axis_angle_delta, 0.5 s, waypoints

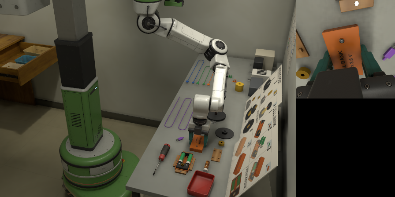R 643 -234 15, 0 0 -100, -100 4 0, 59. Base. Camera 774 -1530 1008, -24 83 -50, 96 28 -1

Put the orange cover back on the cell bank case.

position: -0.3 -1.1 3.4; gripper: 4.9
base: 0.0 0.0 0.0
